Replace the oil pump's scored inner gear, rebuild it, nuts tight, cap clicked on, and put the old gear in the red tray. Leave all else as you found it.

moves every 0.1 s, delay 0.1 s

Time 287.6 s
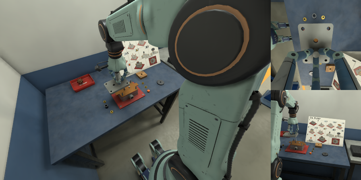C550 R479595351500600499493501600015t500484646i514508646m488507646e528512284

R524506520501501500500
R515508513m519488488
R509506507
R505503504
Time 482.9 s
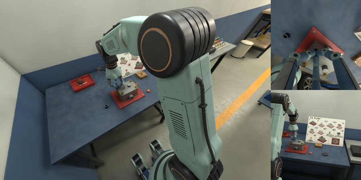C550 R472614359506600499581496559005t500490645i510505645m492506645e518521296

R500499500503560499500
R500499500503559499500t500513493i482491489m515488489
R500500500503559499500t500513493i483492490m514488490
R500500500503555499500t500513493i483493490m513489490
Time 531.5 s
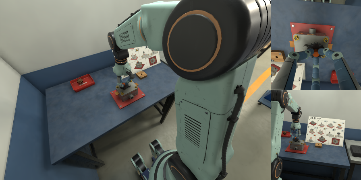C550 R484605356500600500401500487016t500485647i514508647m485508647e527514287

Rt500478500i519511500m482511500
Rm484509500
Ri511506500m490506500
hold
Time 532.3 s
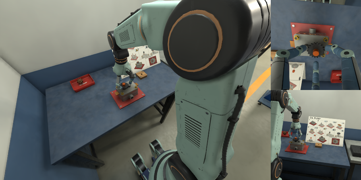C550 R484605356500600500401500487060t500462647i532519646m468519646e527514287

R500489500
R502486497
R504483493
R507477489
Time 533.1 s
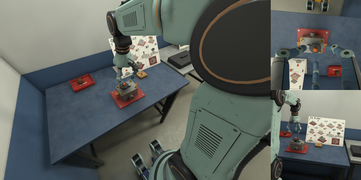C550 R488587349500600501401500487060t500462647i532519646m467519646e533510278

R510482484
R507491487
R505497491
R503500495
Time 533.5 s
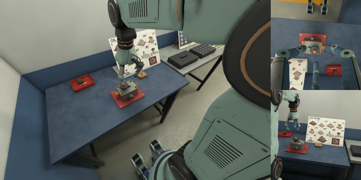C550 R492580343500600501401500487060t500462647i532519646m467519646e538508270

hold
hold
R500500500
hold
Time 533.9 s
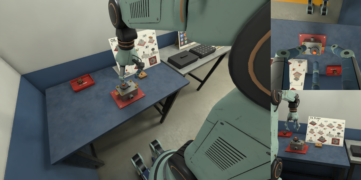C550 R493580342500600500401500487060t500462647i532519646m467519646e539508269

hold
hold
hold
hold
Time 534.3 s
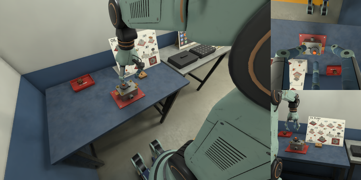C550 R493580342500600500401500487060t500462647i532519646m467519646e539508269

hold
hold
hold
hold
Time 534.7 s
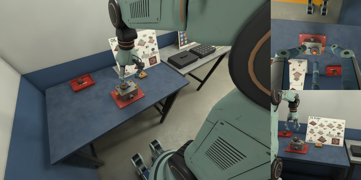C550 R493580342500600500401500487060t500462647i532519646m467519646e539508269

done
